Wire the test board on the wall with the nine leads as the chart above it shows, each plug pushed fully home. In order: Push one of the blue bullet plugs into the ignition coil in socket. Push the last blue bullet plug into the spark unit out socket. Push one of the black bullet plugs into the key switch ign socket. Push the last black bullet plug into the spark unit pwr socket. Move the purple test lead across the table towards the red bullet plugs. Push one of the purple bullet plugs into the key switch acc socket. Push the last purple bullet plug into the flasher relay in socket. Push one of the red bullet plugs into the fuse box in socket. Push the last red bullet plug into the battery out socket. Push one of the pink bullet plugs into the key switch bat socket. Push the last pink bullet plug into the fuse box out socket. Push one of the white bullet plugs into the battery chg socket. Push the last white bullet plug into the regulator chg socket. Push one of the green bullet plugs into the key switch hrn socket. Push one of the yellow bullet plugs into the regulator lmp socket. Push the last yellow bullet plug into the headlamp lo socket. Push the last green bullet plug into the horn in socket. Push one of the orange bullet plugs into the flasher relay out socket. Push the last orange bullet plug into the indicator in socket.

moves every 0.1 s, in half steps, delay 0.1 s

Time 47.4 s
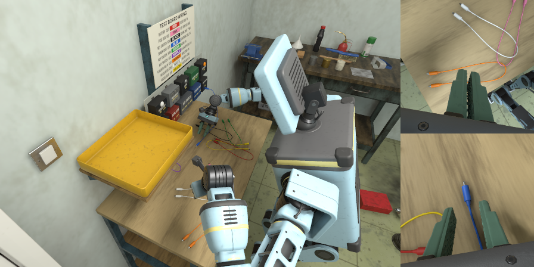C542 R503735501465579449418500557031e599680530 L503682367482590540592500539003e527659274

R488526481
R485536476
R483536477
R487532480
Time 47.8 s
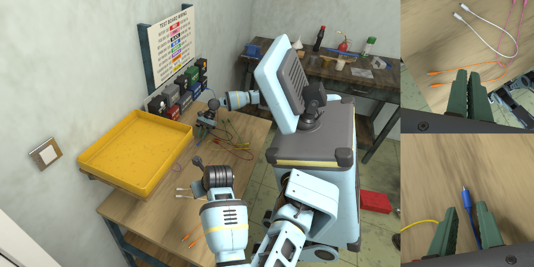C542 R500741498465579449418500557025e596682528 L503682367482590540592500539003e527659274

R490524485
R493518488
R494514490502500499475
R496508493
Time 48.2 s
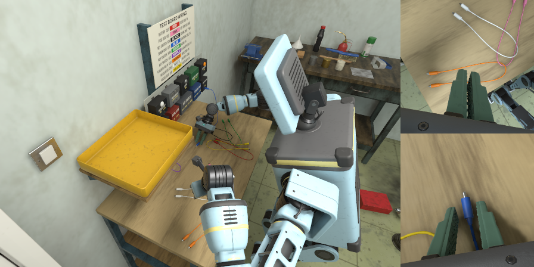C542 R498746494465579449418500557025e593685525 L503682367482590540592500539003e527659274

hold
hold
R501496502
R501476502e502484506
R500452504498502501500e509470514
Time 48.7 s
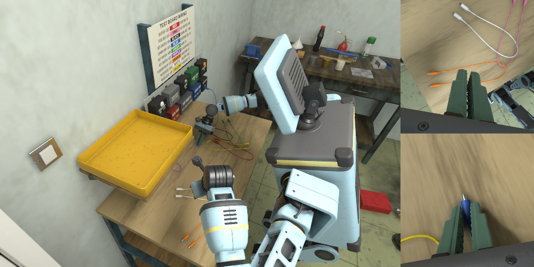C542 R498746494465579450418500557011e593686525 L503682367482590540592500539003e527659274

R508434531498518501500
R517428560500536500500
R522432583500548500500
R524446591498554501500
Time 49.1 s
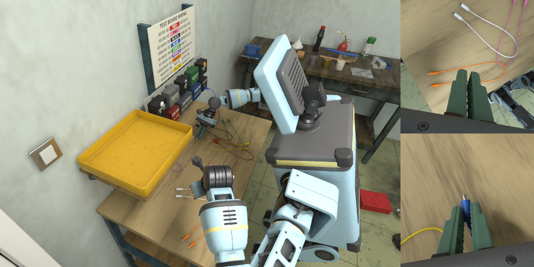C542 R500734500459579455426500567011e599678530 L503682367483590540592500539003e527659274

R525456595498558501500
R526458597500560500500e563462521
R528458596500562500500e556460517
R532458596500562500500
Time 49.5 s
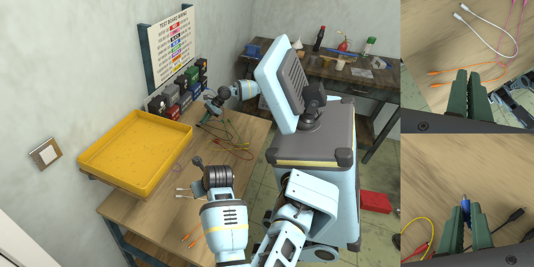C542 R506722523442579479466500594011e616668537 L503682367482590541592500539003e527659274

R535460596499560498500
R536458598498560501500
R536458598498560501500
R534460599500558500500
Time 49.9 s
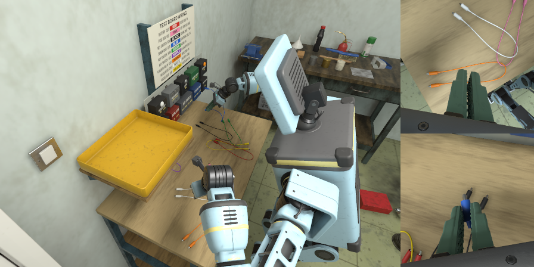C542 R512714541438579503504500600011e624665538 L503682367483590540592500539003e527659274

R520468596500552500500e503484501
R503478588500542500500e485484498
R480494562500524500500
R466506536
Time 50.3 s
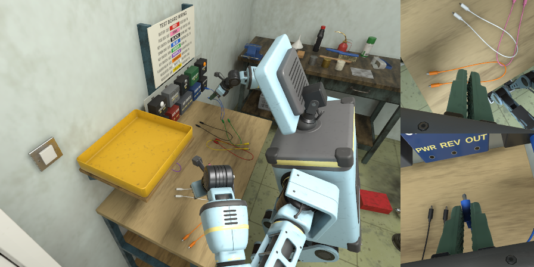C542 R517707562443578525541500591011e625662538 L503682367482590540592500539003e527659274

R475512513
R489502502
R499498498500500500500
hold
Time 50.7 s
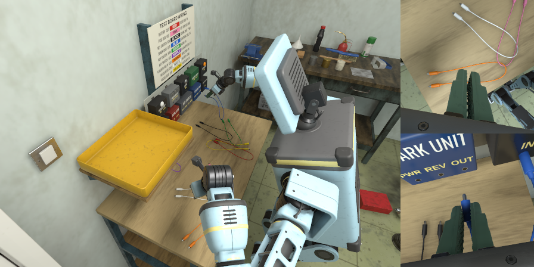C542 R512708566445579527544500590011e619662537 L503682367483590540592500539003e527658274

R498500501
R490500514
R480498524
R474498523
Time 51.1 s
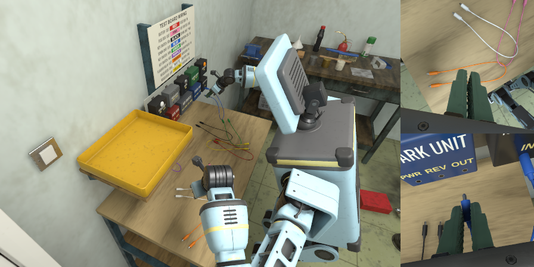C542 R511708567445579527544500590011e618662537 L503682367482590540592500539003e527658274

R475500516
R481500512
R486500509
R485500507501500502500
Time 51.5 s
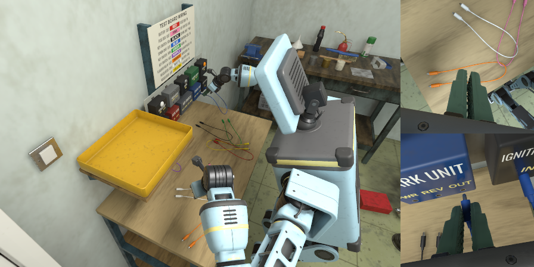C542 R506708571445579527544500590011e612663536 L503682367482590540592500539003e527658274

R484500508
R483500511502500503500
R478500514503500505500
R474498514504500507500
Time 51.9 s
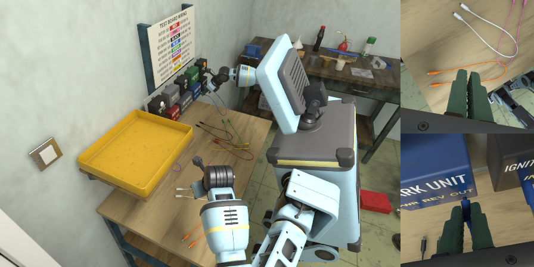C542 R504708572444579527544500590011e608664535 L503682367482590541592500539003e527658274

R470498516
R476498515504502507500
R480498513
R488498510503500505500
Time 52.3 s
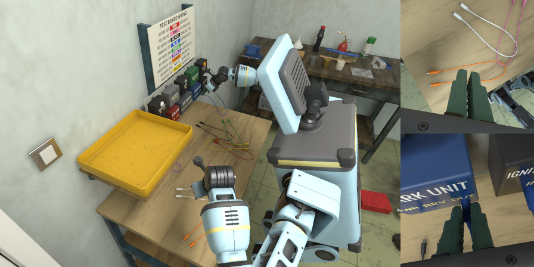C542 R503708573444578527544500590011e607664534 L503681367482590541592500539003e527658274

R494498506501500502500
R498498504
R499498503500502500500
hold
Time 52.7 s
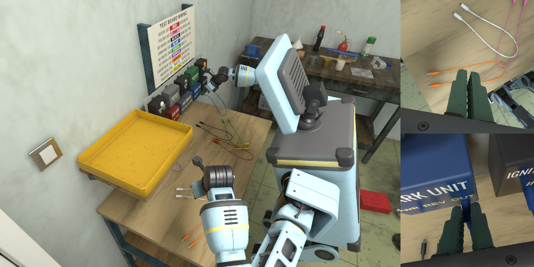C542 R503708573444578527544500590011e608664535 L503682367482590540592500539003e527658274

hold
hold
R499500503501500502511
hold
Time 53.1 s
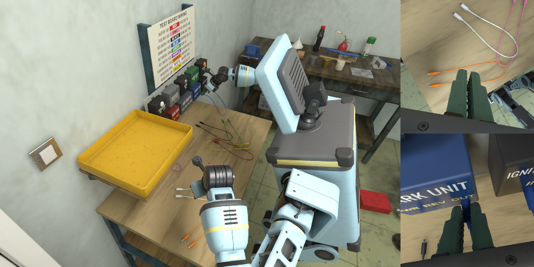C542 R503708573444579527544501590011e608664535 L503682367482590540592500539003e527658274

R499500503
Re498492501
R508492495
R528478485
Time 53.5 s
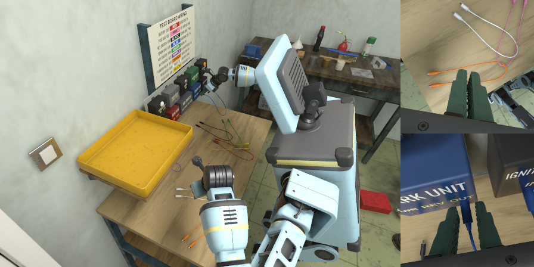C542 R503708573444578527544500590022e608663535 L503682367483590540592500539003e527659274

R540472463
R541484427499500498500
R527506400499502498509
R504536391499508498500
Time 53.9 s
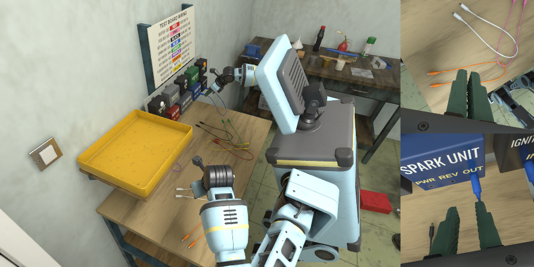C542 R511704562444578528544500590022e617661537 L503682367482590540592500539003e527659274

R490564390499512498500e476512496
R484580396499516498500
R485586410499520498500
R485590424499520498500
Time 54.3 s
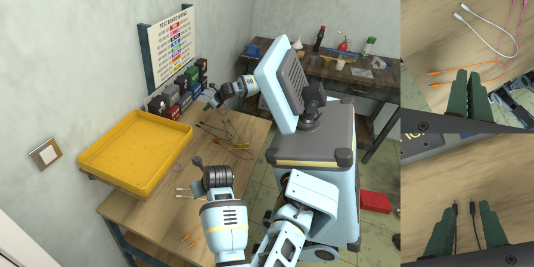C542 R509718540448579533553500585031e615664537 L503682367483590540592500539003e527659274

R484584449499514498500
R484570479500508500500e464530485
R487548501e480516491
R493522504
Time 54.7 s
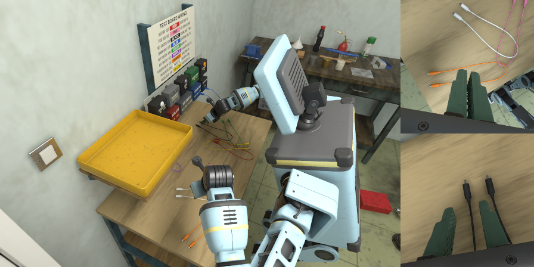C542 R506734531451579538561499579031e605672533 L503682367482590540592500539003e527659274

hold
hold
hold
R491512508497500499494
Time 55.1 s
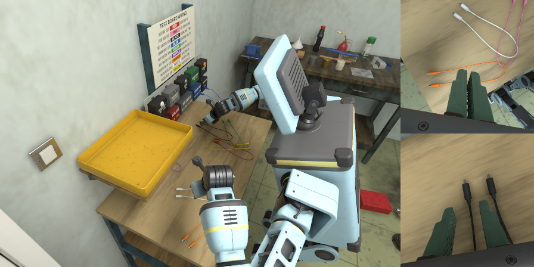C542 R505735531451579538561500579031e604673533 L503682367482590540592500539003e527659274

R482524516
R475532520
R472532520
R477530517
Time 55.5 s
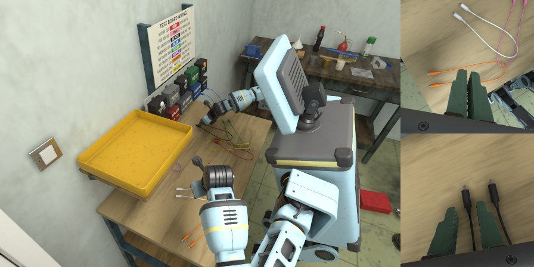C542 R501741535451579537561500579025e601675532 L503682367482590540592500539003e527659274

R484524512
R489518509
R492514505
R496508505
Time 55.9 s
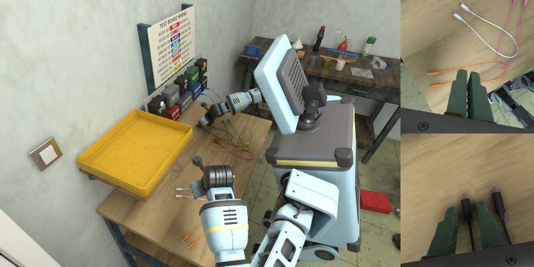C542 R498746537451579537561500579025e597678530 L503682367482590540592500539003e527659274

hold
hold
R500500500500500500475
hold
hold
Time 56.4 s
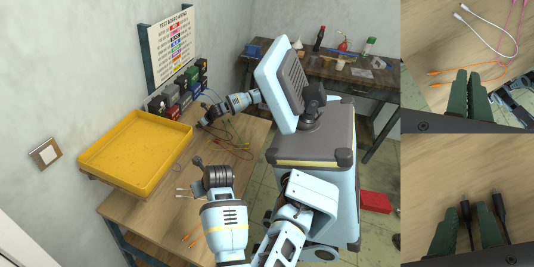C542 R497746537451579537561500579024e597678529 L503682367482590540592500539003e527659274

hold
R500496500
R500476500
R502450499500498500500
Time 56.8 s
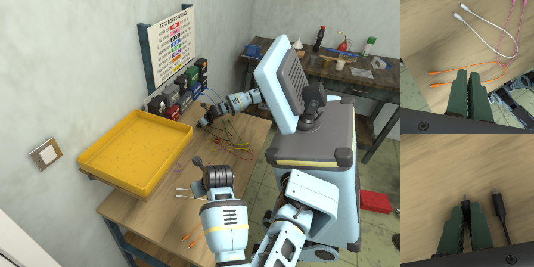C542 R497746537451579537561500579011e597678529 L503682367483590540592500539003e527659274

R510420496500494500500e522456517
R519400493500490500500e534446521
R528390492500484500500e546446523
R531394490500482500500e548452519
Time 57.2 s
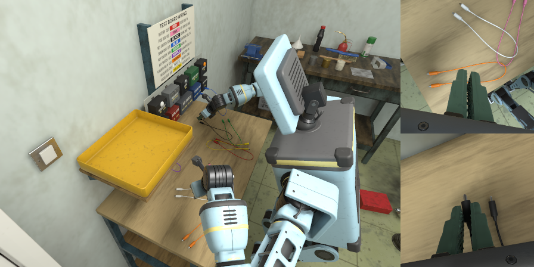C542 R500727536449579534556500583011e601670532 L503682367482590541592500539003e527659274

R520400494500480500500e539458513
R504408502500480500500e523462507
R483454511
R466492517
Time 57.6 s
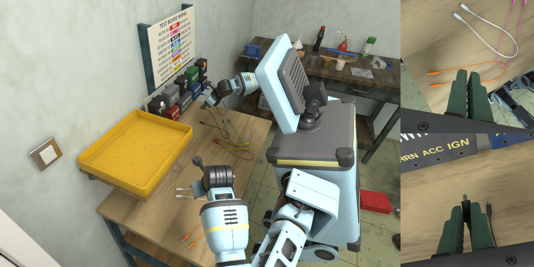C542 R503707536445579527544500590011e610661535 L503682367483590540592500539003e527658274

R473508513
R490504506
hold
hold
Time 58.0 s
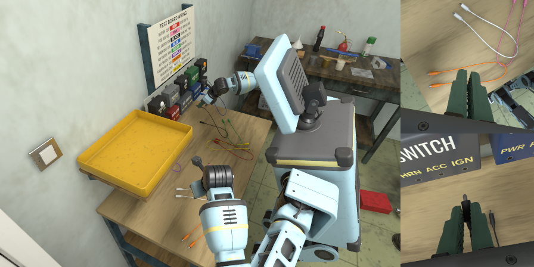C542 R499708538445579527544500590011e606661534 L503682367482590540592500539003e527658274

hold
R487500513
R474500523500498500500
R472500523
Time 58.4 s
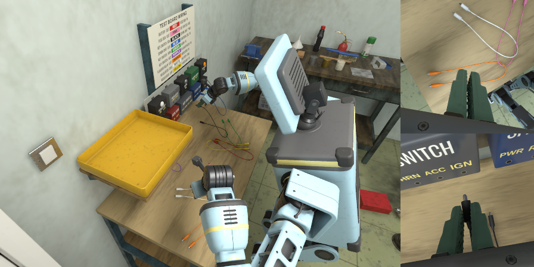C542 R497708540445579527544500590011e605661534 L503682367482590540592500539003e527658274

R475500516
R481498512
R485498507
R485500507
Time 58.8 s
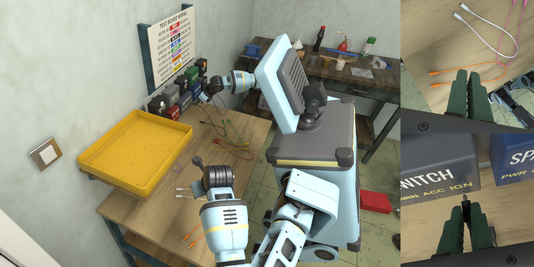C542 R492708543445579526543500590011e601662532 L503682367482590540592500539003e527658274

R484500508501500502500
R482500509502500503500
R479500511503502505500
R475500513503502508500
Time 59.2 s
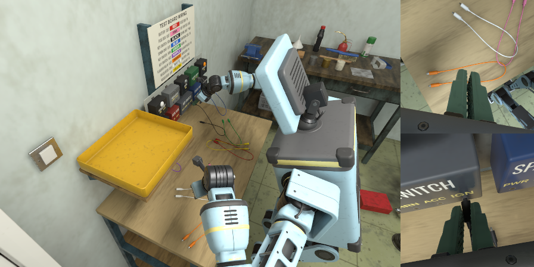C542 R490708544445579526543500590011e598662531 L503682367482590541592500539003e527658274

R474500514503500508500
hold
hold
R486500509502500503500
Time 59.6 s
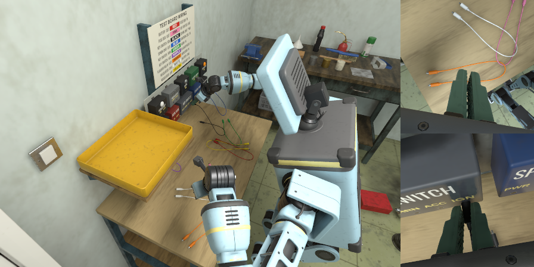C542 R489708545444578527543501590011e597663531 L504681367482590541592500539003e527658274

R495500503500500500500e498492501
R498500501
R500500500
R498500501500500500500
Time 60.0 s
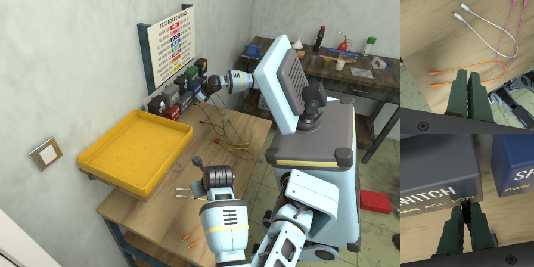C542 R489708545444579526543501590011e597662531 L503682367482590540592500539003e527659274

hold
hold
hold
R500500500500500500511
hold
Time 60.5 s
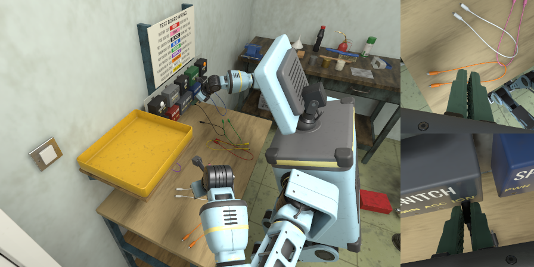C542 R489708545444579526543501590011e597661531 L503682367482590540592500539003e527659274

hold
hold
R508494495
R527480487
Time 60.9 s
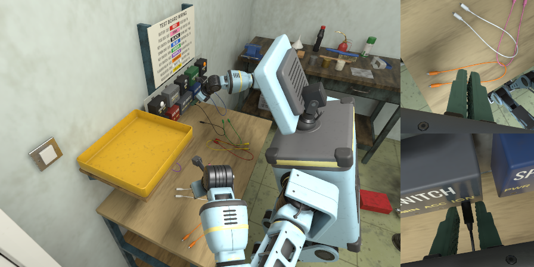C542 R489708545444579526543501590022e598661531 L503682367483590540592500539003e527659274

R552472477500502500500
R577474465500504500500
R595490459500510500509e579490523
R605508460500514500500e581492520
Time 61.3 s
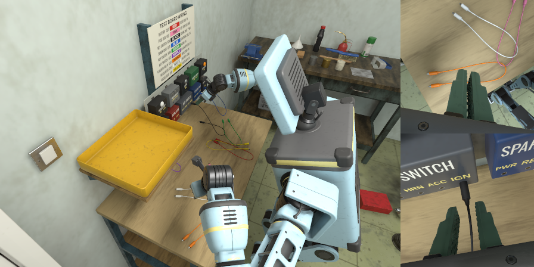C542 R499703540445579527545500589022e607660535 L503682367483590541592500539003e527659274

R605524460499516498500
R606536461499518498500
R592532466499518498500
R568524473499514498500
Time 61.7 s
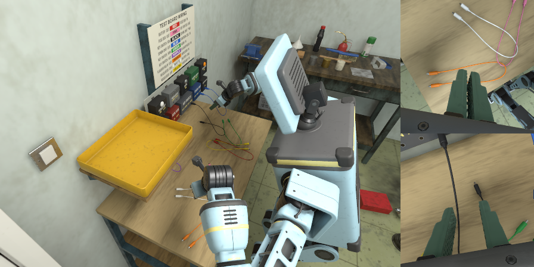C542 R524707531448578535556500583031e626661538 L503682367483590540592500539003e527658274

R541516483
R517508494
hold
hold
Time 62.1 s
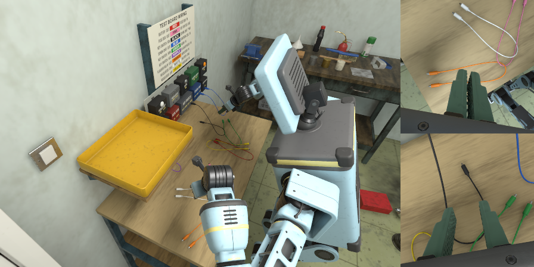C542 R532710528450579537560500580031e630662538 L503682367483590540592500539003e527658274

R485504514500494500500
R469510529500486500500
R451516545500478500500
R438524556500472500500e478502499
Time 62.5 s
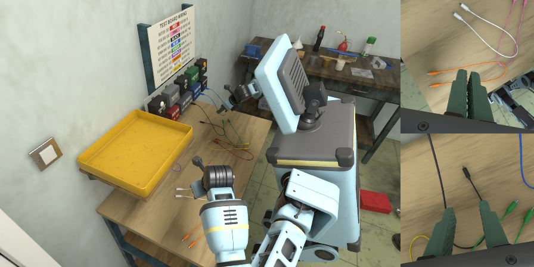C542 R527711532448579533554500584031e628663538 L503682367482590540592500539003e527658274

R438540558502472499500e473506498
R446558549502476499500e465516496
R461576532500484500500e469524496
R477588517e473532495
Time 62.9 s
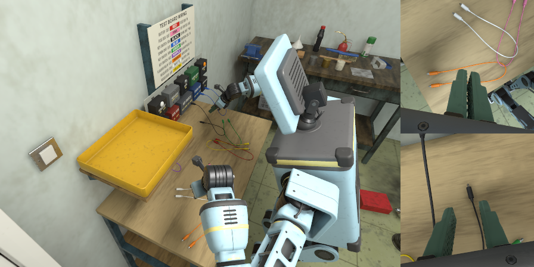C542 R516719542444579524539500592031e623664538 L503681367482590540592500539003e527658274

R486574509e481528496
R492552503
R498528501
hold
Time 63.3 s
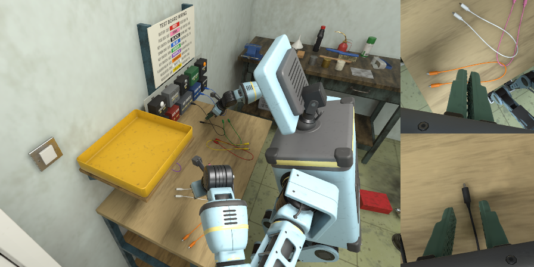C542 R512735544443579522536500593031e618670537 L503682367482590540592500539003e527659274

R500500500
hold
hold
hold
R490512504501498502494
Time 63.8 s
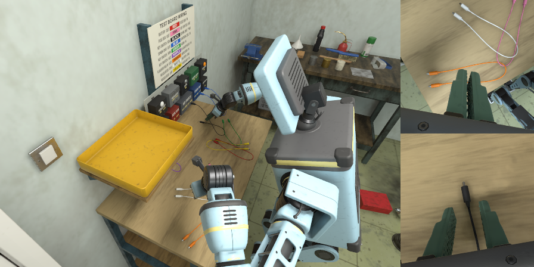C542 R512736544443579522536500593031e618670537 L503682367482590540592500539003e527659274

R480524506
R474534507
R475534509
R479528508
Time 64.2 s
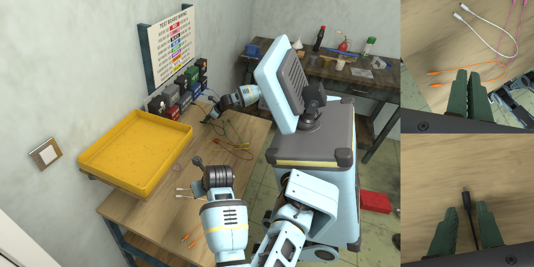C542 R507742546443579522535500593025e612674536 L503682367483590540592500539003e527659274

R484522505
R486518504
R489514505501500502475
R495508503
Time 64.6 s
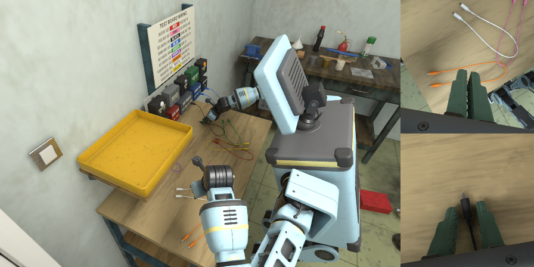C542 R504746546442579522535500594025e609675534 L503682367482590540592500539003e527659274

R498504501500500500500
hold
R500496500
R500474500
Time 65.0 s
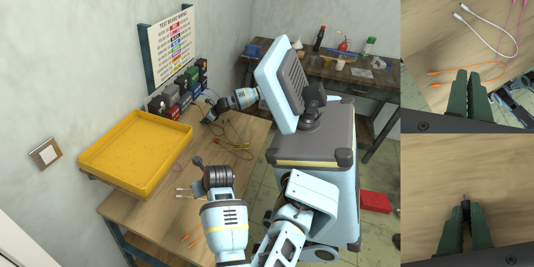C542 R504746547442579522535500594011e609676534 L503682367482590540592500539003e527659274

R500446500e509470506
R500412500e513454509
R502386499
R504376500500502500500
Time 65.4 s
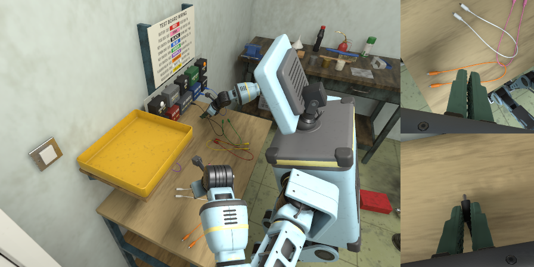C542 R504729547442578522535500594011e611668536 L503682367482590540592500539003e527659274

R509380504500504500500
R524402508500510500500
R536432515500516500500e535470506
R510472520e503484501
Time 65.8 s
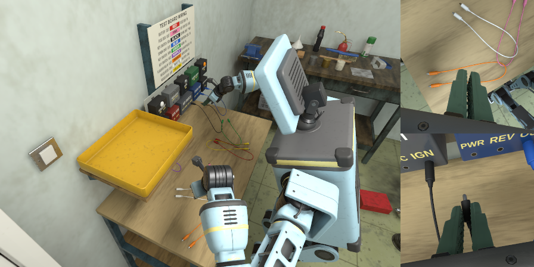C542 R509708549443578526542500591011e617660537 L503682367483590540592500539003e527659274

R475500520500504500500e475498494
R471510514e475502494
R487504506
hold
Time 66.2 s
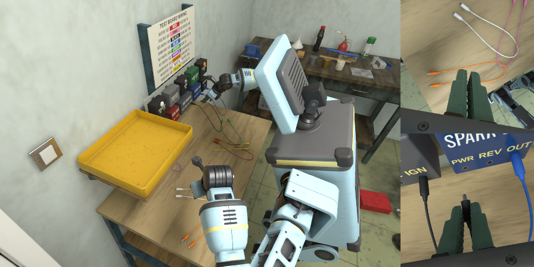C542 R505708551444578527544500590011e614660536 L502682367483590540592500539003e527659274

hold
hold
hold
hold
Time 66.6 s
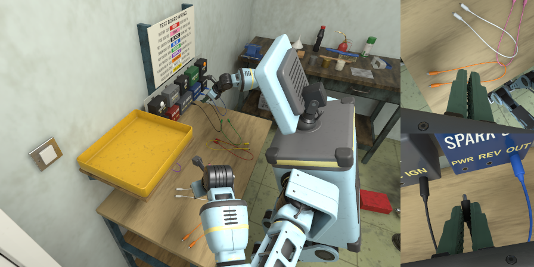C542 R505708552444578527544500590011e614660536 L503682367482590540592500539003e527659274

hold
hold
hold
R487500513
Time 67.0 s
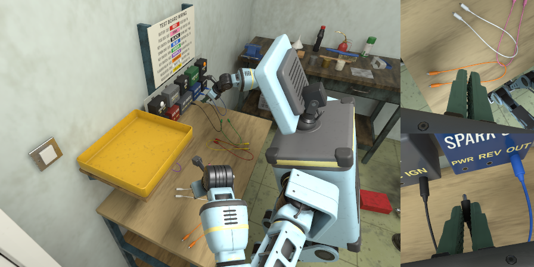C542 R505708551444578527544500590011e614660536 L503682367482590540592500539003e527659274

R476500525501500502500
R473500524
R477498517
R481498512
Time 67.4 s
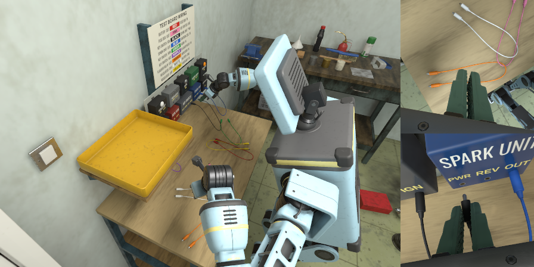C542 R501708556444578528544500590011e610661535 L503682367483590540592500539003e527659274

R484500508
R485500507
R483500506501500502500
R483500511502500503500
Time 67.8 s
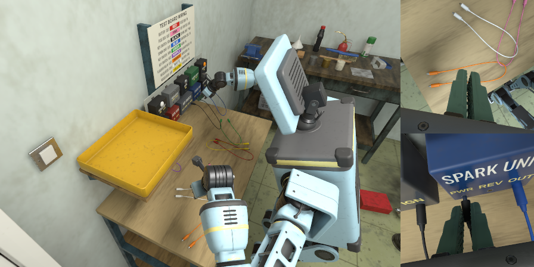C542 R497708557444578527543500590011e605661534 L503682367482590540592500539003e527659274

R481500512503500505500
R475498513503502508500
R474498514
R476498515504500507500
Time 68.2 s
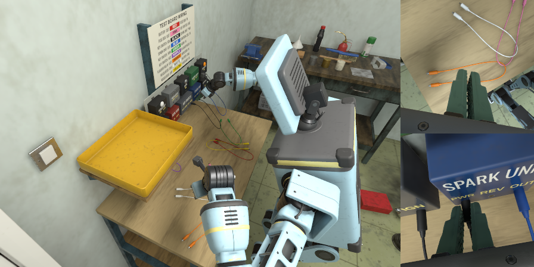C542 R496708558443577528544500590011e604662534 L503681367482590541592500539003e527659274

R478500514504500507500
R488500510502500503500
R496500505501500502500
R499500503500500500500
